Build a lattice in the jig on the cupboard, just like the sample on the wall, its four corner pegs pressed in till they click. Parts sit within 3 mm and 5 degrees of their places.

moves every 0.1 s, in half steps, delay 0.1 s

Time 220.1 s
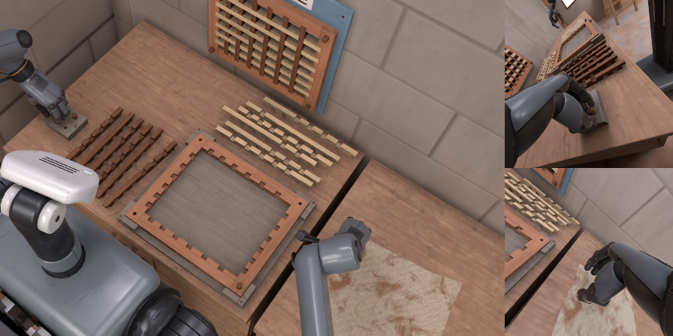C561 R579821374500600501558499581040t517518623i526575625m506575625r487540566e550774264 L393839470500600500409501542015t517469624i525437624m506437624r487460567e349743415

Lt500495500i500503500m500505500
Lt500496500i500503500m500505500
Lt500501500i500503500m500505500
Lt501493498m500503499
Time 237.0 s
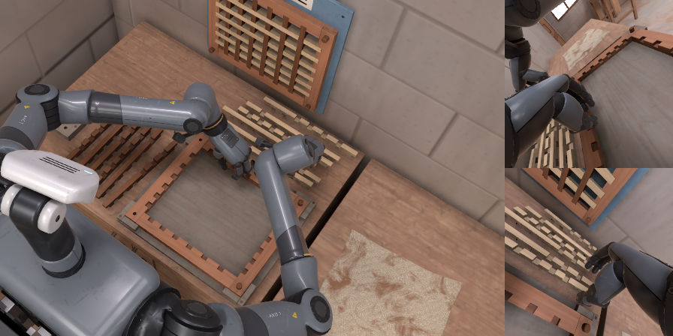C561 R556829438497600494558506581050t517513623i527580625m506580625r487540566e546789332 L507833432501600500418500558018t517470623i525436625m506436625r487460566e399777435

R466514598500500500500 L394500543499516502500e423472500
R466516598500500500500 L394500543499516502500
R467518590 L394500543499516502500
R476522564502500501500 L394500543499516502500
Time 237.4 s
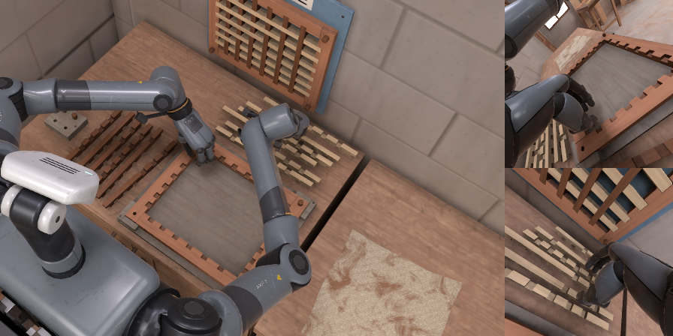C561 R549832458496600493558508581050t517513623i527580625m506580625r487540566e534783353 L484833441501600500425500567018t517470623i525436625m506436625r487460566e383772434

R487526536 L394500543500516503500
R498518514 L395500542500516503500
L395500542499516502500
R504502498500502500500 L397500543499516502500e459468486
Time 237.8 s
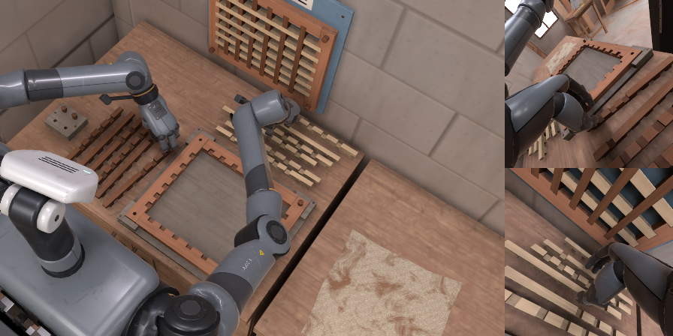C561 R546836466495600493558508581050t517513623i527580625m506580625r487540566e529780358 L462833450500600500434500575018t517470623i525436625m506436625r487460566e371766430

R501502498 L393500545500516500500e464464487
R498502499500500500500 L393500545500514500500
L394502543499514502500
R501500498 L396500545499516502500
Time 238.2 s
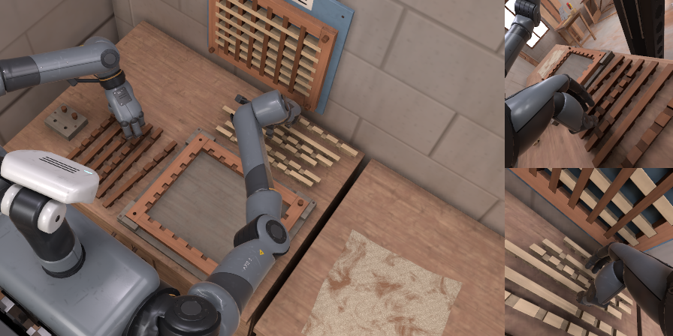C561 R546836466495600493558508581050t517513623i527580625m506580625r487540566e529780358 L439833460501600500442500582018t517470623i525436625m506436625r487460566e363759427

L394500543499516502500
L397500543502516501500
L399502540502514501500
L419502533499512502500e495488496
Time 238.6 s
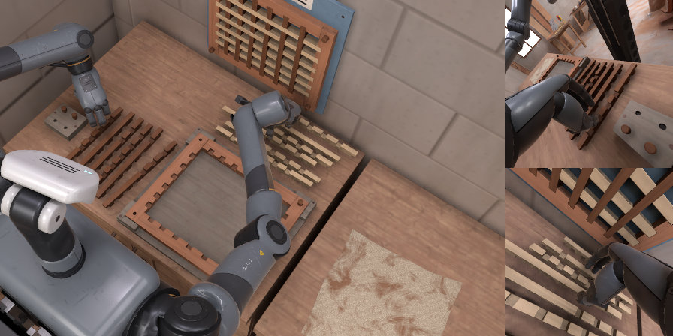C561 R546836466495600493558508581050t517513623i527580625m506580625r487540566e529780358 L416833469501600500453500588018t517470623i525436625m506436625r487460566e360756425

L444500523499508502500
L474498512
L493500502
L500500500
